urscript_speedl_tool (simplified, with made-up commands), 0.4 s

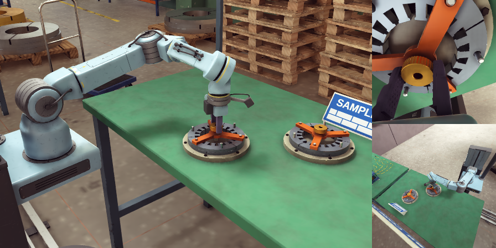R 87 568 1066, 0 100 0, 26 0 -97, 38. Base. Camera 636, -1 46 89, 100 2 0

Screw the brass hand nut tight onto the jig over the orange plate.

speedl(in_tool([-0.035, -0.017, 0.000, 0.01, 0.02, 2.09]), a=5)
rq_move(157)
set_base([0.000, 0.000, 0.000])
